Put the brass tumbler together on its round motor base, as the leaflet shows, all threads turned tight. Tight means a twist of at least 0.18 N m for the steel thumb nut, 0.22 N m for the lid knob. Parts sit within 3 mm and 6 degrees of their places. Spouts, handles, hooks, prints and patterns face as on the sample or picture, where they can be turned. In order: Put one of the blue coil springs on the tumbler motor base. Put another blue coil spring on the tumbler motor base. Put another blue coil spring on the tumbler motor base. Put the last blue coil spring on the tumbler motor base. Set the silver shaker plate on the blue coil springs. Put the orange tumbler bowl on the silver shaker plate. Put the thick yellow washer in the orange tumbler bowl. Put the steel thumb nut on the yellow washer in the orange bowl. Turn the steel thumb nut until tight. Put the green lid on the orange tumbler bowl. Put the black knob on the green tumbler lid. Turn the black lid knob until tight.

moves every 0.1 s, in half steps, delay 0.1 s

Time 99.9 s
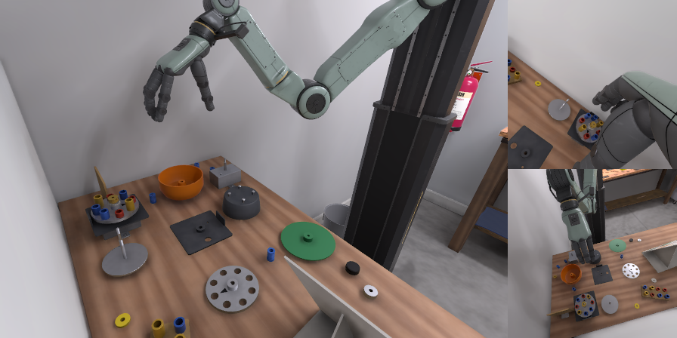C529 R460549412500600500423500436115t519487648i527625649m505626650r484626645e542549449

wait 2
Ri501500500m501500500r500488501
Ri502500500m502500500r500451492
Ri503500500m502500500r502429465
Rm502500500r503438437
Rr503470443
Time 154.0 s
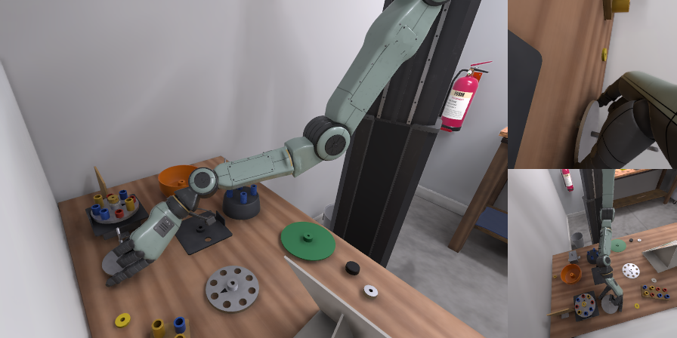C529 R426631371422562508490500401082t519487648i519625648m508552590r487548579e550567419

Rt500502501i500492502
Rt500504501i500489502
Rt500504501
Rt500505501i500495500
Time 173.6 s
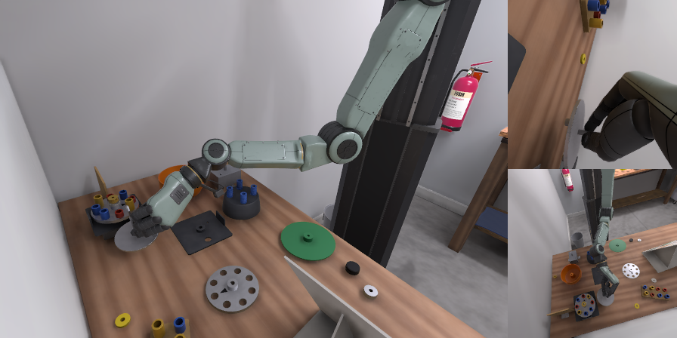C529 R432614380417556501499500400000t519546647i522566649m508554576r486551567e561572425

hold
R509494503
R519490505
R538486510
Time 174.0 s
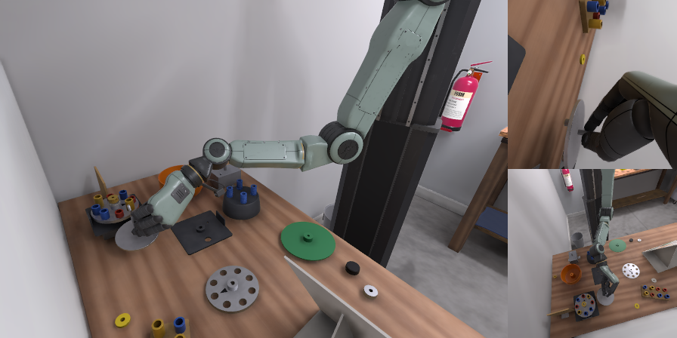C529 R433613380417556501499500400000t519546647i522566650m508554576r486551567e562573425

R555480515
R570474519
R577470522
R581470521
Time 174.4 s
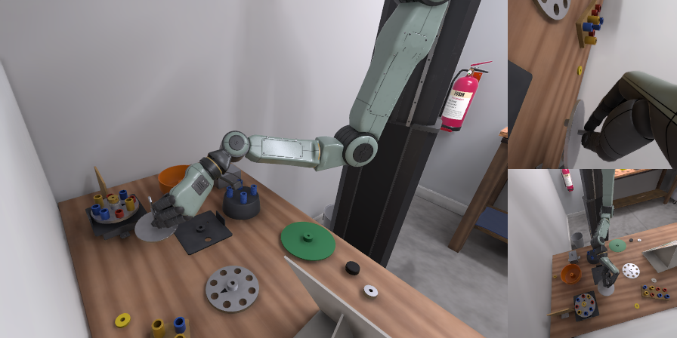C529 R446609384417556501499500400000t519546647i522566650m508554576r486551567e574576427

R579470523
R578472528498500500500
R577476534496502501500t505522491r500501500
R572480545496502501500
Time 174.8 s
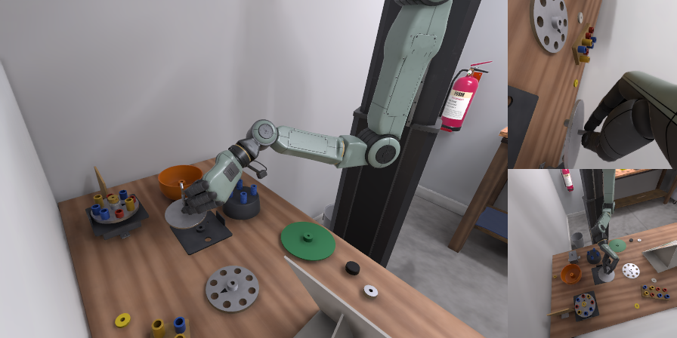C529 R464602389417556500499499400000t519546647i522566650m508554576r486551567e591578430

R566484558494502501500
R558490565494504501500
R552496570494504499500
R549498573494504499500
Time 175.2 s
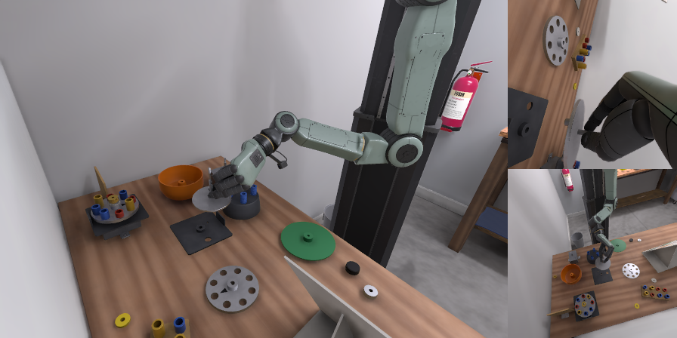C529 R480599404417556499497494400000t519546648i522566650m508554576r486552567e610576429

R545500576494504501500
R543502576494504501500
R543506574494504501500
R539512564496504499500
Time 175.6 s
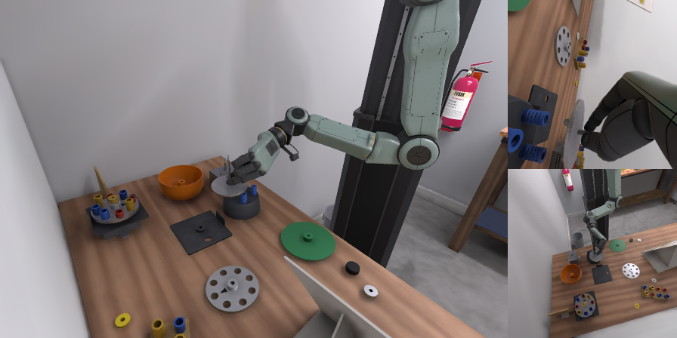C529 R489599419416555498495489401000t519546648i522566649m508554576r486552567e615575424

R535518553496504499500
R526520536
R515518520
R505510507500502500500
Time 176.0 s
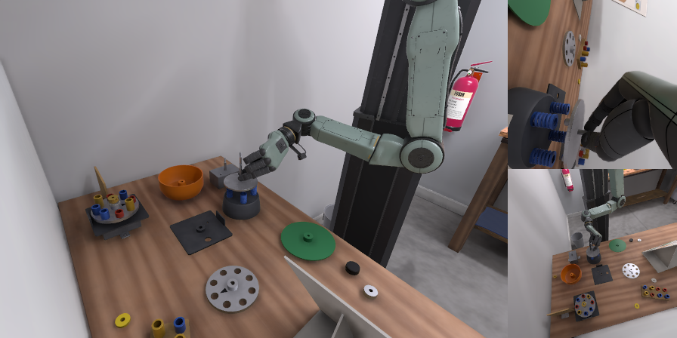C529 R496603429416555498494486401000t519546648i522566649m508554576r486552567e616574417

R502504502
hold
hold
R500504500
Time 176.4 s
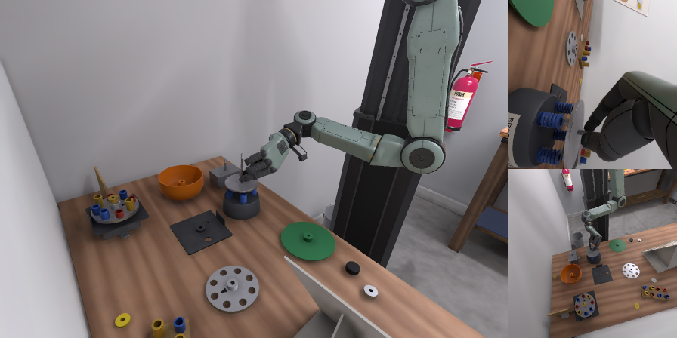C529 R496604429416555498493486401000t519546648i522566649m508554576r486552567e616574416

R498508500
R498510500
R500512502
R502512502
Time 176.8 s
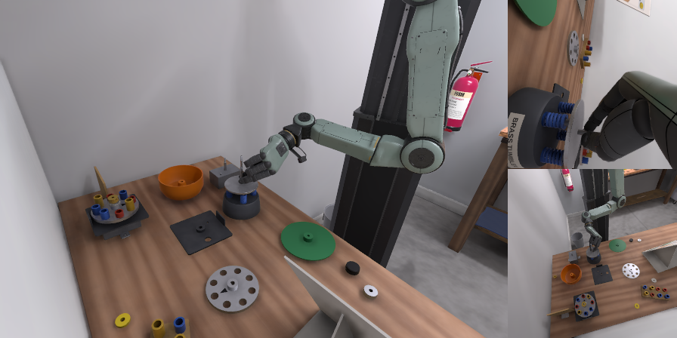C529 R496606429416555498493486401000t519546648i522566649m508554576r486552567e616574416

R502510500
hold
R500502500
hold
Rt506522491
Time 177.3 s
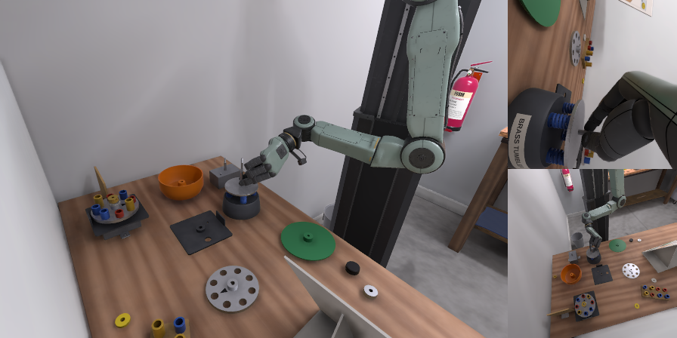C529 R496607429416555498493486401000t519546648i523566650m508554576r486552567e616574416

Rt505517494i503483493
Rt502506498i501494498
Rt500499500i500501500
hold
Rt500499500
Ri500500499
Rt500497500i499502500
Rt500492500i498508500m500499503r500499503
Rt501487500i498514500m500500505r500499506
Rt501487501i498514500m500497507r500499506
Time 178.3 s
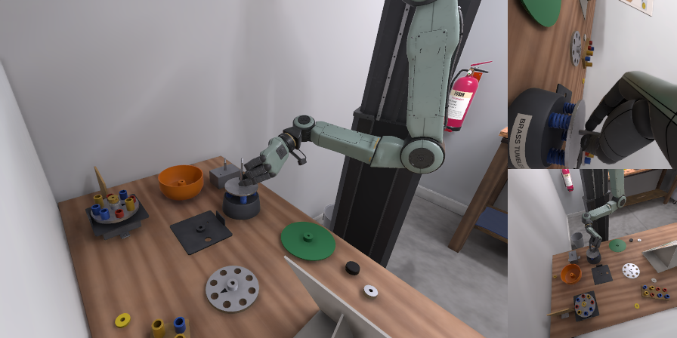C529 R496608429416555498493486401001t519541648i522570650m508553576r486552568e616574416

Rm500499508r500499507
Rt500495501m500500505r500499506
Rt500498500m500501505r500498505
hold
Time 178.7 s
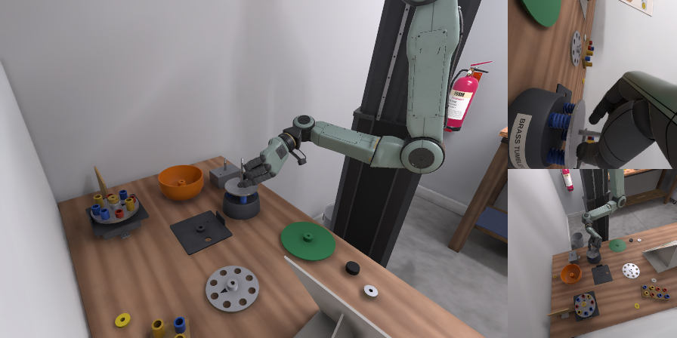C529 R496608429416555498493486401020t520529649i520584650m508552585r487550576e616574416

Rr500499502
Rm499501502
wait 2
Rm500500501
hold
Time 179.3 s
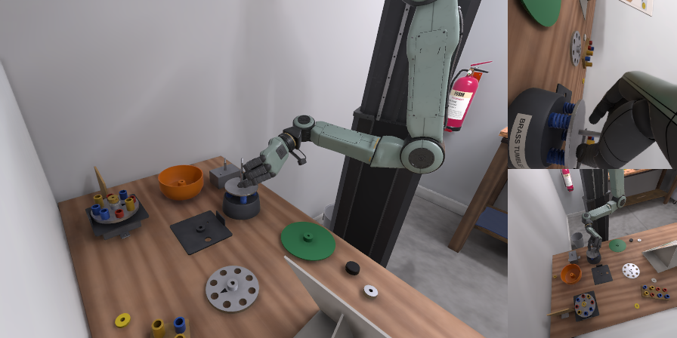C529 R496608429416555498493486401021t519528648i520585650m508552589r487548580e616574416

hold
R500492500
R500482500
R500468500
R500458500
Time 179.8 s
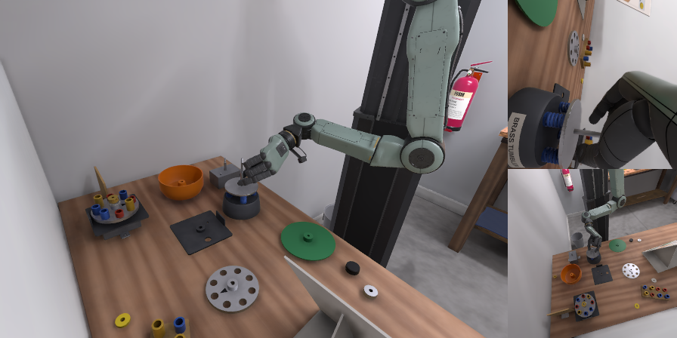C529 R496605429417555498493486401021t519528648i520585650m508552589r487548580e616574416

R500464500
R500476500
R500488500
hold
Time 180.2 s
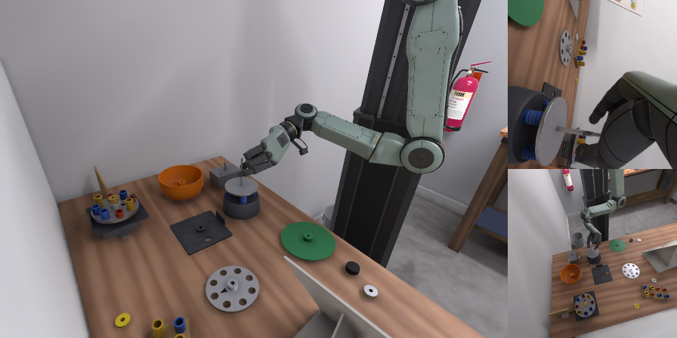C529 R496598429417555498493486401021t519528648i520585650m508552589r487548580e616574416

hold
Rt500498501i500502501m500500501
Rt500490502i501511502m499501511
Rt500476502i502524502m498517541
Rt500470500i505529500m498544555
Rt500470498i509528498m500569546
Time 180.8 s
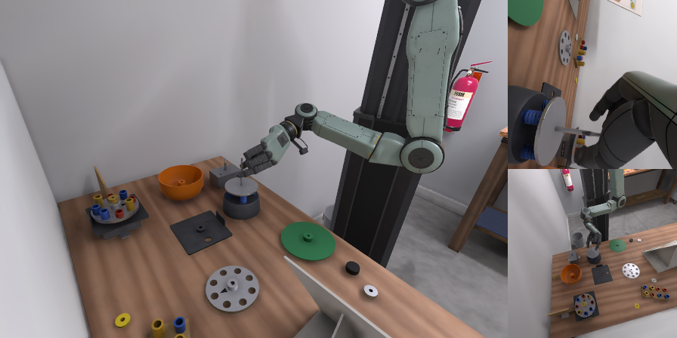C529 R496598429416555498493486401048t519512651i521602652m507557616r487548580e616574416

Rt500480497i507518497m501550522
Ri506509498m502530503
Rm502513499
hold
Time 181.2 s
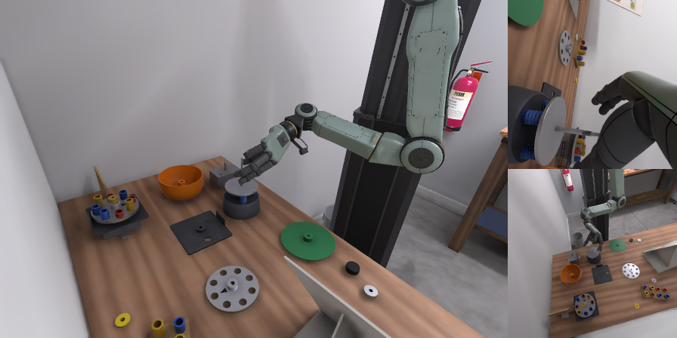C529 R496598429416555498493486401114t519488648i529625649m507617650r487548580e616574416

R496498501500502498500t500503501i500495501m501494500
R488496504499504496500t500506501i500491501m500487500
R475492508498504490500t500509501i500489500
R462488515499506482500t500511500i500489499m500491500
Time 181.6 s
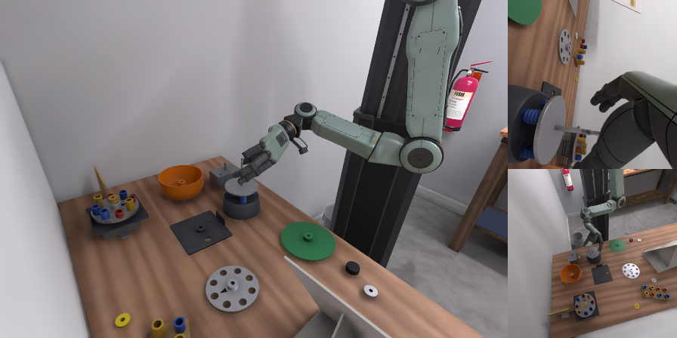C529 R494598430418557500491486401105t519492649i530618650m508614650r487548580e613575419

R452486518498508478500t500511500i500490500m500491501
R449484521496510478500t500511500i500490500m500489500
R447484521496510476500t500511500i500489500m500489500
R446484519496510476500t500511500i500489500m500489500
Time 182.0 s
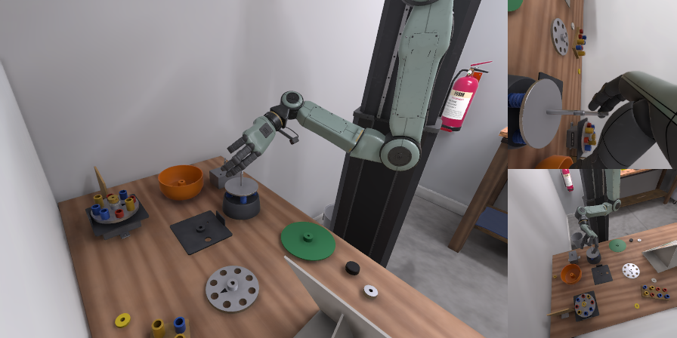C529 R485595434427568503483487402083t519503649i530606650m508604650r487548580e604577425

R448484519494510477500t500511500i500489500m500489500
R449484521494510477500t500510500i500489500m500494500
R447486521494510477500t500510500i500495500m500495500
R445490521492510477500t500508500i500495500m500496500
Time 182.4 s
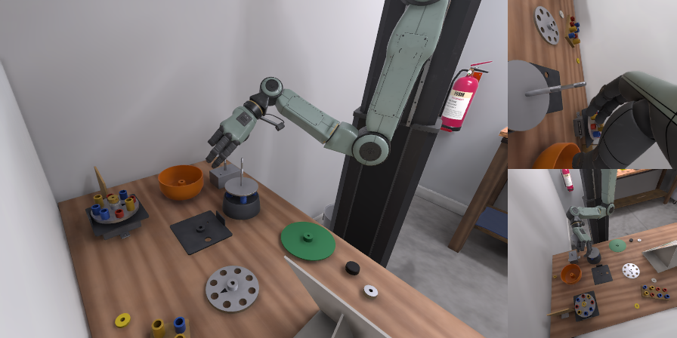C529 R473592439443582505472487405054t519518649i530591650m508591650r487548580e581577435

R445498521492510479500t500503500m500496500r500500499
R447506521492510479500t500499500i500499500m500499500r500500499
R451512520492510479500t500501500i500499500r500500501
R453520520492512479500t501507499i500497500m500497499r500500499
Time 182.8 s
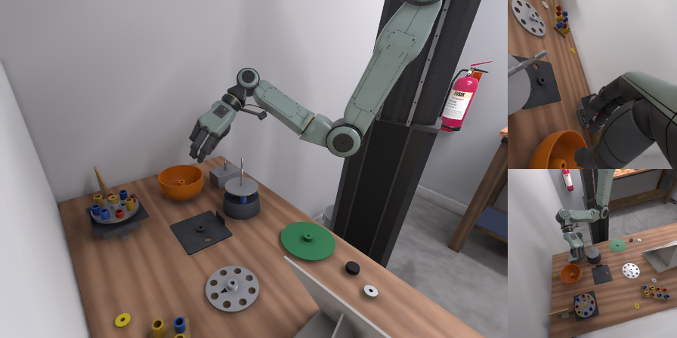C529 R463593443457590504464487408046t519523649i530588650m508588650r487548579e569574441

R454526518490512479500t501516497i500493499m500492498r500500497
R454530518490510479500t500501500i500499500m500499500r500500499
R459534519488510480500i500503500m500503501r500500501
R461536519488510480500
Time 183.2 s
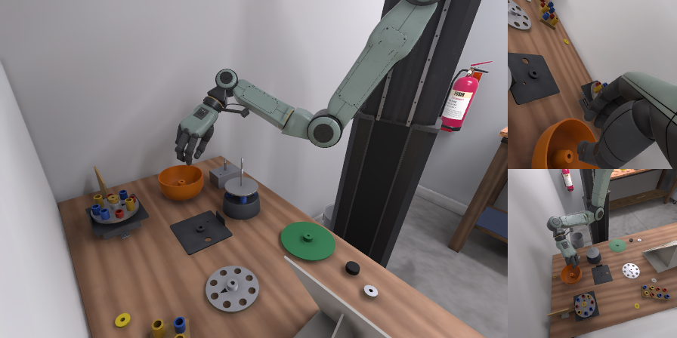C529 R452600447475597500453488413034t520531648i530584650m508584649r487548578e552567447

R462538516489510482500
R466538514489510484500
R474532513491508485500t500499500
R483520509494506491500
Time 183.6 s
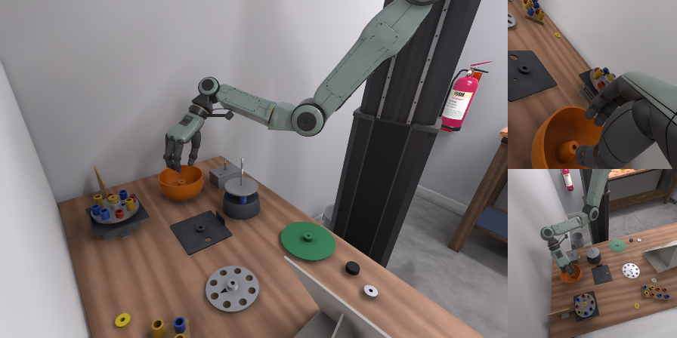C529 R444608450490599492445487418043t519525649i530588650m508588650r487548579e541561452

R492510503497504496500
R498504500
hold
R500498500500500500500
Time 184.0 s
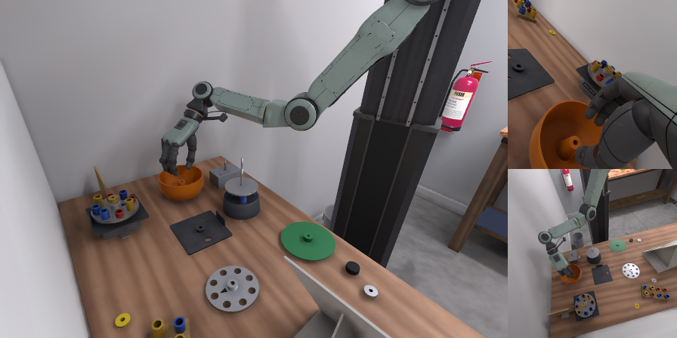C529 R443611451493599490442488419044t519525649i530588650m508588650r487548579e540559452

hold
hold
R500508500
R500520500
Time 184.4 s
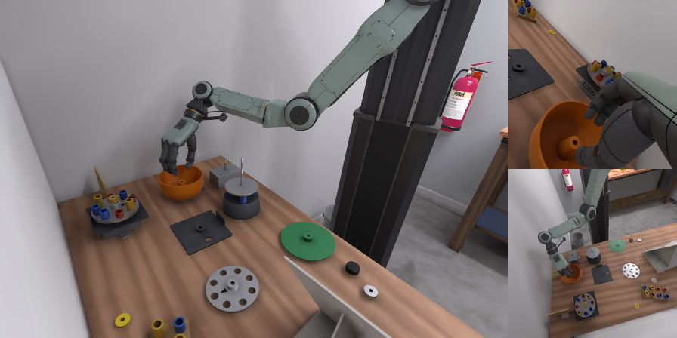C529 R443610451493599490442488419044t519525649i530588650m508588650r487548579e540559452

R500536498
R500546498
R500546500
R500540500
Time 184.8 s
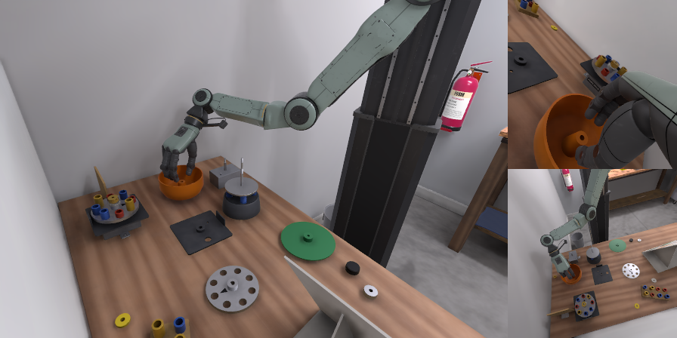C529 R443619451493599490442488419044t519525649i530588650m508588650r487548579e539559453

R500528500
R500516500
R500508500
hold
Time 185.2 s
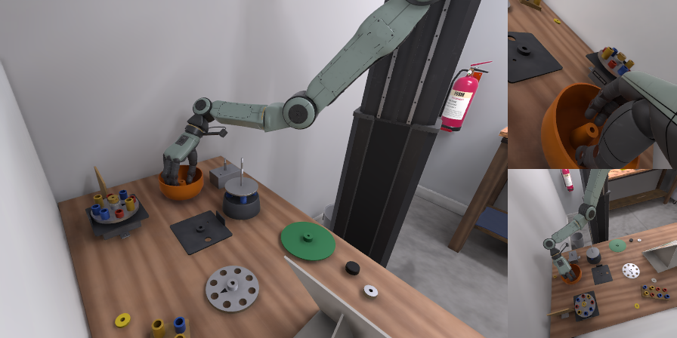C529 R442625451493599490442488419044t519525649i530588650m508588650r487548579e538558453

hold
Rt500502500i500499500m500498500
Rt500505500i500496500m500495500
Rm500495500
Rt500504500i500496500m500495500
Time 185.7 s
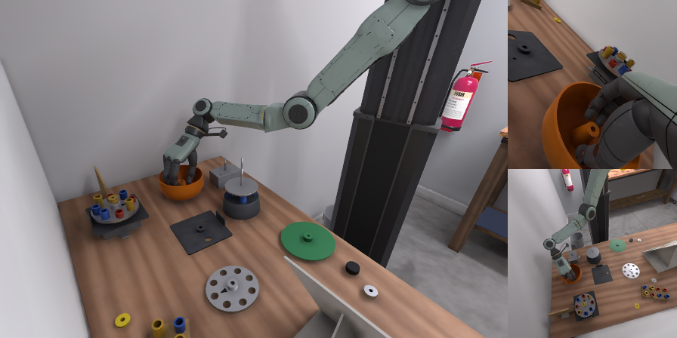C529 R442625451493599490442488419038t519528649i530586650m508585650r487548579e538559453

Rt500504500i500496500m500495500
Ri500496500m500495500
Rt500504500i500496500m500495500
Rt500504500i500496500m500495500
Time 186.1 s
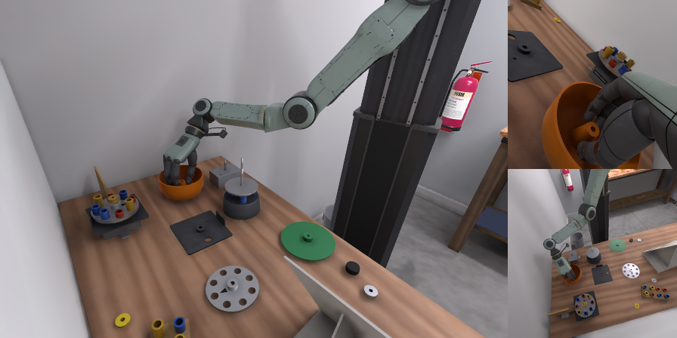C529 R442625451493599490442488419027t519532649i530580650m508578650r487548579e538559453

Rt500504500i500496500m500495500
Rt500504500i500496500m500499500
Rt500499500i500496500
Rt500501500i501500500m500498499
Rt501514496i499494498m500491497r500500499
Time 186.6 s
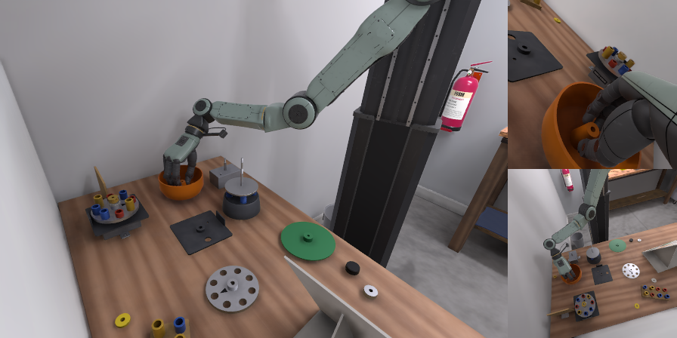C529 R442625451493599490442488419023t520534649i531577650m508576650r487548579e538559453

Rt502526491i498489496m499486494r500500496
R502498500t503527491i498488496m499486494
R502490500t503527491i498488496m499486494r500500496
R500478500i498487496r500500497
R498458500t503530489i498485495m499484493r500500497
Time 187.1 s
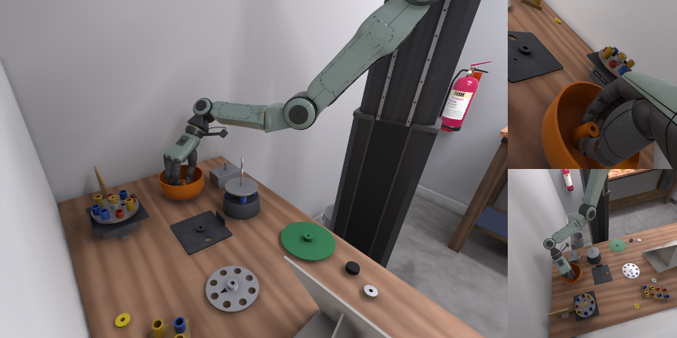C529 R443624451493599490442488419018t520538648i531576649m508574650r487549575e539559453

R500448500t504533486i498483494m499483492r500501497
R500452500t504535486m499482492r500501497
R502468500t504536485i497482493m500481491r500501497
R500484500r500501497
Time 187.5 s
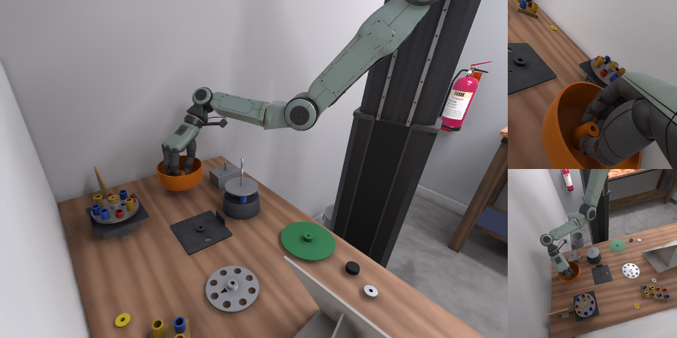C529 R442614451493599490442488419017t520538648i531575649m507574650r487550571e540559452

R500494500t504535485
hold
Ri497483494r500502498
R502496500
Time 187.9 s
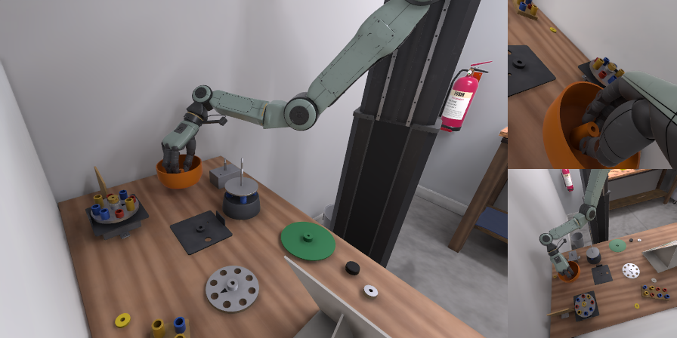C529 R442614451493599490442488419017t519538648i531575649m508575650r487551568e540559452

R510486496500502500500
R519474493500504500500
R532456486500506500500
R546440482500508500500
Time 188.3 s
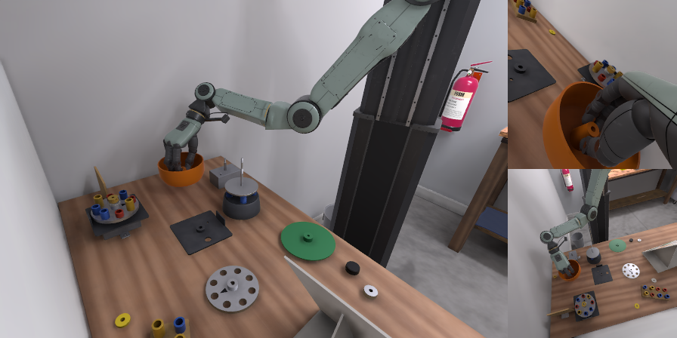C529 R445610450493599490441488420017t518538648i532574649m509575650r487552567e542561451

R555430479500508500500
R559426476500508500500t507535485i496483494
R561424478500510498500
R565424479498512498500
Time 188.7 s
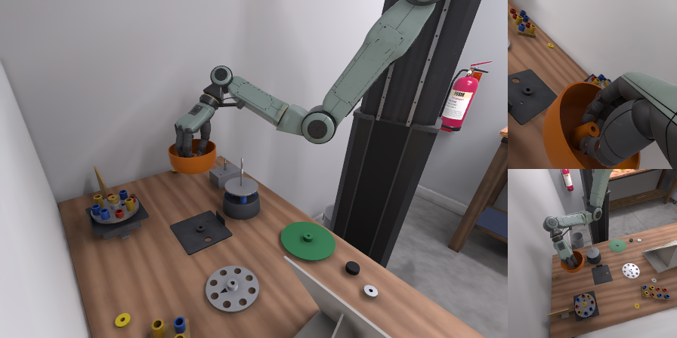C529 R459592445491599491434488425017t519538648i531575649m509575650r487552567e555569446

R570424482498510498500
R576428483500510498500
R580438479500510498500
R584452468500510498500
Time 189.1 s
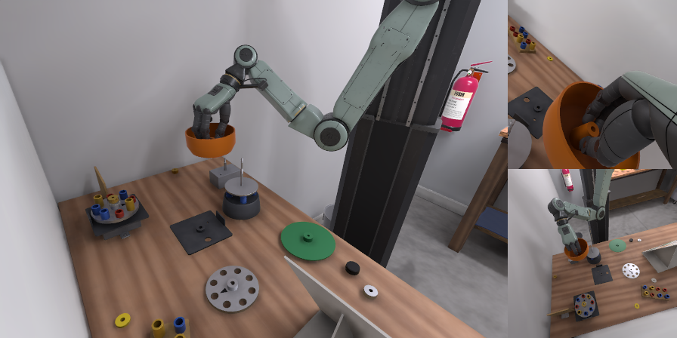C529 R473579441491599492429488431017t519538648i531575649m508575650r487552567e562572444

R582472458500510498500
R577492451498510498500
R560506459
R541510477500502498500
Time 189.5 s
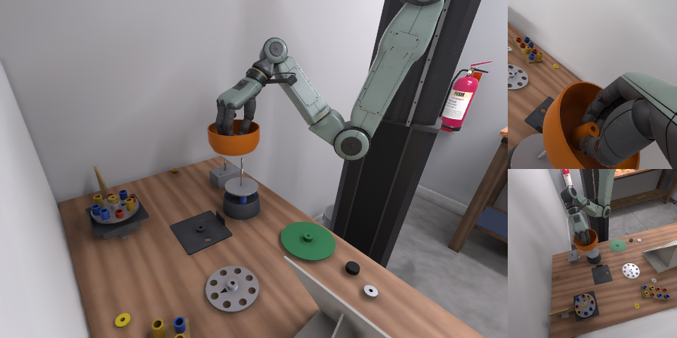C529 R492574431490599492424487437017t519538648i531575650m508575650r487552567e579576436

R519508491
R504502497
hold
hold
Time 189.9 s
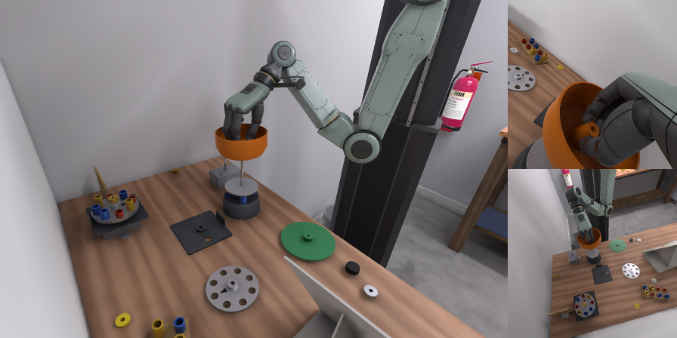C529 R494576430491599492423488437017t519538648i531575650m508575650r487552567e582577435

R504504499501500504500
R506514501503500508500
R506518501
R504522499501500504500
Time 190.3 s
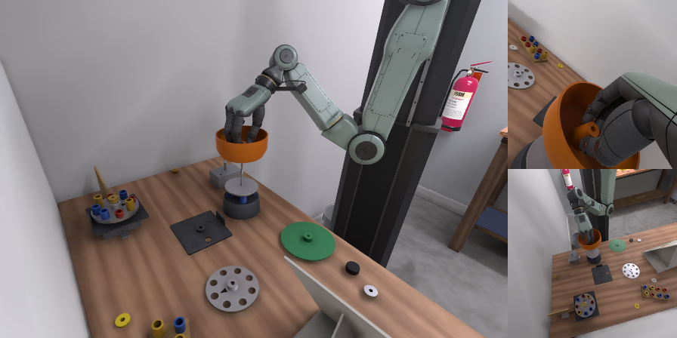C529 R495579430488599494424487437017t519538648i531575650m508575650r487552567e586577433

R500530498500500502500
R500538500
R500540500t507535485i497482493m498480490
R502544500
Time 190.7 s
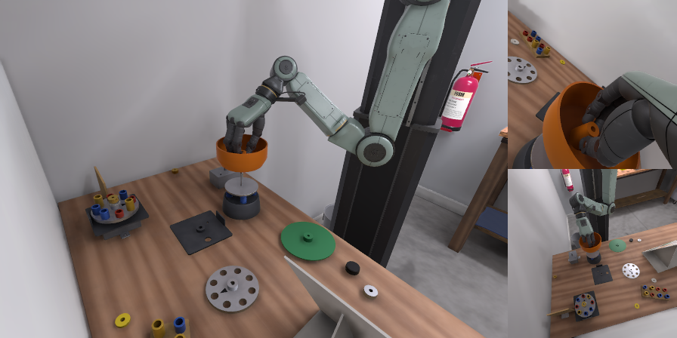C529 R495586430487599494424486437017t519538648i531575650m508575650r487552567e590578431

R502546500
R500546500
R500544500i497481493m501484492
R500540500
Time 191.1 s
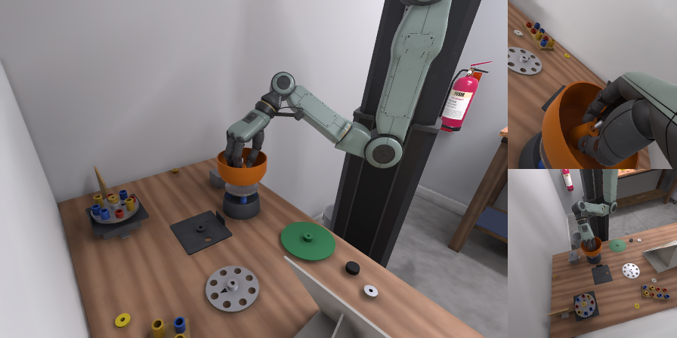C529 R495598430487599494424486437016t522538648i531576650m506571649r487552567e597578429

R502530500
R502518500
hold
hold
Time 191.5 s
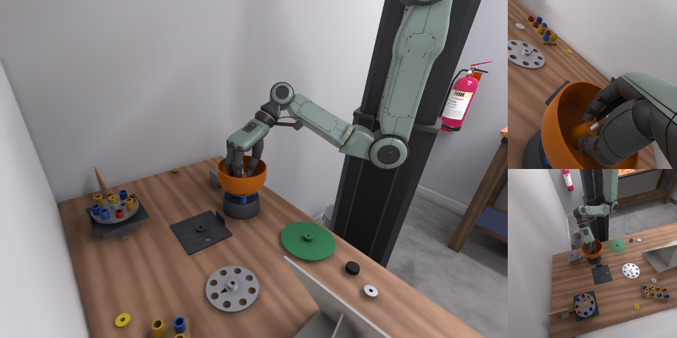C529 R495603430487599494424486437016t522538648i532576650m507571649r487552567e599577428

Rt502535485i496480492
hold
R500504500500500500500t501527490i497485495m500488495
Rt501509498i499495499m500496499
Rt501500500i500501500m500501500
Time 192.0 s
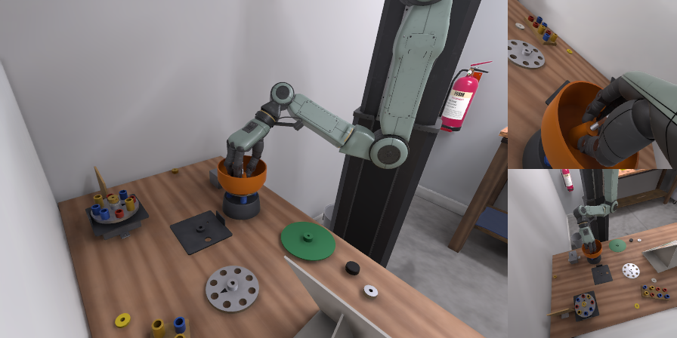C529 R495603430486599494424486437016t522538648i531576650m507572649r487552567e599577428

Rt500499500
Ri500501500
Rt500499500m500501500
Rt500498500i500502500m500503500
